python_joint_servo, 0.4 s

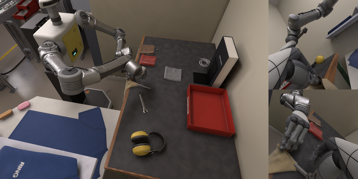R joints 92 64 -91 108 112 -38 -30, 644 -145 1001, 10 -2 -99, 16 99 0, 30, tips 15 28 134, 25 74 135, 7 74 135, -11 75 131. L joints 42 36 -62 117 33 -17 25, 547 -109 963, 17 -69 -71, -26 66 -70, 0, tips 18 -45 135, 18 -56 136, 6 -48 132, -11 -51 132. Torso joints 713. Base. Camera 748 -877 1820, -12 61 -78, 98 19 -1
right.servo_j([1.598, 1.116, -1.593, 1.887, 1.946, -0.671, -0.517])
right.gripper.move(0.030)
right.move_thumb(0.015, 0.028, 0.134)
right.move_index(0.025, 0.074, 0.135)
right.move_middle(0.007, 0.074, 0.135)
right.move_ring(-0.011, 0.075, 0.131)
left.servo_j([0.737, 0.636, -1.078, 2.045, 0.572, -0.290, 0.445])
left.gripper.move(0.000)
left.move_thumb(0.018, -0.045, 0.135)
left.move_index(0.018, -0.056, 0.136)
left.move_middle(0.006, -0.048, 0.132)
left.move_ring(-0.011, -0.051, 0.132)
torso.move(0.713)
base.move(0.000, 0.000, 0.000)

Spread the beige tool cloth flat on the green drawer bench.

right.move_thumb(0.014, 0.028, 0.134)
right.move_index(0.025, 0.073, 0.136)
right.move_middle(0.007, 0.074, 0.136)
left.servo_j([0.712, 0.651, -1.067, 2.088, 0.556, -0.310, 0.452])
left.move_thumb(0.021, -0.074, 0.123)
left.move_index(0.021, -0.038, 0.129)
left.move_middle(0.006, -0.046, 0.131)
left.move_ring(-0.011, -0.052, 0.132)
